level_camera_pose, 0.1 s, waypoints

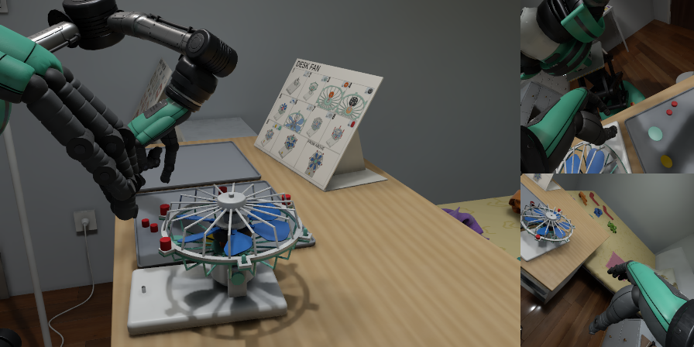R -150 120 273, 0 100 0, 92 0 40, 96, tips 15 -12 123, 21 106 124, 4 106 125, -13 107 122, -28 104 102. L -178 274 734, -1 100 8, 95 -2 33, 12, tips 15 -28 125, 15 -66 125, 6 -43 74, -10 -40 66, -21 -39 60. Base. Camera 442, 0 34 94, 100 1 0
R462530318500600500592500540096t500500500i500500500m500500500r500500500l500500500 L456569434499600508595498533012t500500500i500500500m500500500r500500500l500500500 B500500500

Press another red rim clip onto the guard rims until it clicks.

R463530318500600501592500540096 L450578455498600504575499566012t500499500l501500499 B500499500
